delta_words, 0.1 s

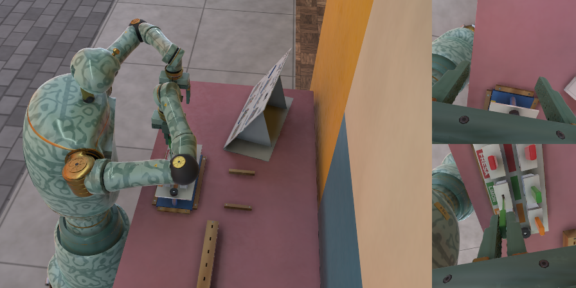R -147 1214 1226, -1 100 0, 99 1 -13, 8. L -147 1253 1502, -1 100 1, 99 1 -13, 90. Base. Camera 2244, 1 71 71, 100 -1 0

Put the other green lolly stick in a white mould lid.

R down 10 away 2 tipaway 0 close 8 L right 0
